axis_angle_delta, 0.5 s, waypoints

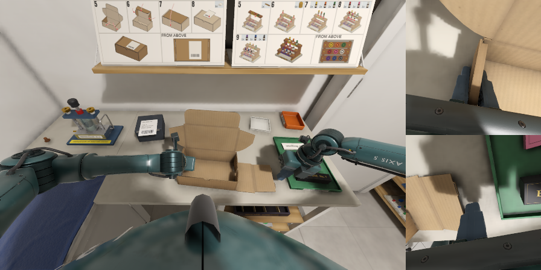R 390 -292 32, 3 24 -97, -11 -96 -24, 0. L 461 80 22, 56 -2 -83, -11 -99 -5, 13. Base. Head 0 46. Camera 109 0 544, 70 0 -72, 0 -100 0

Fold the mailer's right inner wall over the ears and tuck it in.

right position: 0.2 0.3 -1.2; rotation: -1.00 0.05 -0.01 8.2
left position: 0.0 0.1 -0.9; rotation: 0.15 -0.98 -0.10 1.0; gripper: 1.3
base: 0.0 0.0 0.0
head: -0.1 0.0
